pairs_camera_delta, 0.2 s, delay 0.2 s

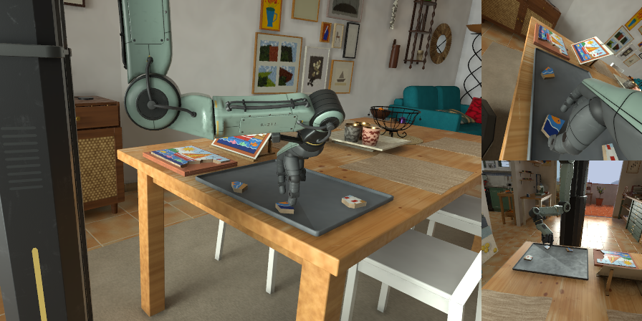R 119 84 905, -5 96 27, -19 -28 94, 36, tips 19 18 149, 19 94 150, 8 52 90, -13 49 80. Base. Camera 371, 5 -96 -27

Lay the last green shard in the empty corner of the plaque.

position x=-2 y=+19 z=+5 rotation rx=-0.1 ry=+0.0 rz=-0.1 grip=-2 thumb thumb_x=+0 thumb_y=+2 thumb_z=+0 index index_x=+0 index_y=-2 index_z=+0 middle middle_x=+0 middle_y=+0 middle_z=+0 ring ring_x=+0 ring_y=+0 ring_z=+0 | base forward=+0 left=+0 turn_left=+0.0
